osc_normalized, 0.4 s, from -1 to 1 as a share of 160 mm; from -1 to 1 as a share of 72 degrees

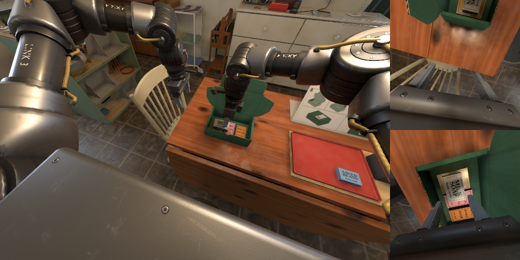R 548 21 841, 1 0 -100, 100 1 1, 57. L 546 237 911, 13 -9 -99, -99 -1 -13, 87. Base. Head 20 55. Camera 118 26 1318, 54 20 -81, 34 -94 0

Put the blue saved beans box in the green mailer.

[-0.061, -0.630, 0.141, 0.000, 0.000, 0.000, -0.04, 0.000, 0.000, 0.000, 0.000, 0.000, 0.000, -0.58, 0.000, 0.000, 0.000, 0.000, 0.000]
